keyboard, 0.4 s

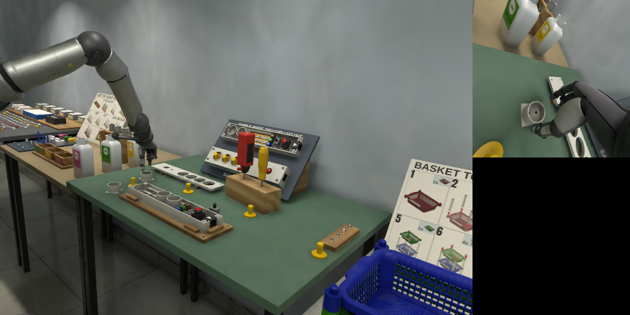R -315 376 1235, 0 100 0, 13 0 99, 37, tips 13 6 104, 12 73 106, 6 37 62, -9 34 55. Base. Camera 433, 1 26 97, 100 -5 0

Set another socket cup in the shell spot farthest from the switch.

> a1 w1 x1
